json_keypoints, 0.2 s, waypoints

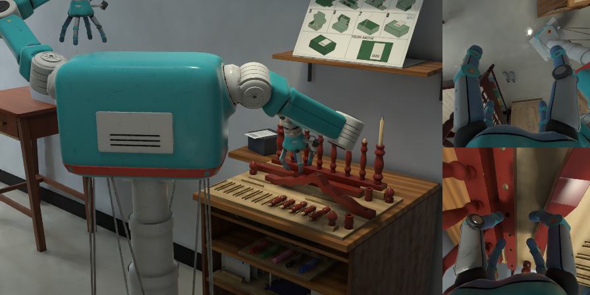R 441 -417 82, 22 -17 -96, -13 97 -20, 58, tips 0 -36 123, 36 0 123, 0 36 123, -35 0 123. L 440 312 504, 0 0 -100, 0 -100 0, 126, tips 0 73 123, 73 0 123, 0 -73 123, -73 0 123. Base. Camera -1501 -368 746, 95 11 -30, 11 -99 -1
{"right": {"points": [414.2, -396.3, 196.9, 446.1, -454.2, 89.5, 435.6, -378.8, 73.8], "thumb": [0.0, -35.6, 123.2], "index": [35.6, 0.0, 123.1], "middle": [0.0, 35.6, 123.3], "ring": [-35.4, 0.0, 122.9]}, "left": {"points": [439.8, 312.3, 624.5, 439.5, 239.0, 504.6, 439.6, 385.1, 504.3], "thumb": [0.0, 72.7, 123.1], "index": [72.8, 0.0, 123.1], "middle": [0.0, -72.8, 123.1], "ring": [-72.8, 0.0, 123.1]}, "base": [0.0, 0.0, 0.000]}

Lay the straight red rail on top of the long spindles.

{"right": {"points": [421.2, -410.9, 176.1, 458.7, -470.6, 71.6, 447.7, -396.2, 53.7], "thumb": [0.0, -36.0, 123.2], "index": [35.7, 0.0, 122.8], "middle": [0.0, 35.3, 122.7], "ring": [-35.8, 0.0, 122.9]}, "left": {"points": [439.5, 311.6, 624.9, 439.4, 238.6, 504.9, 439.6, 384.7, 504.9]}, "base": [0.1, 0.0, -0.001]}
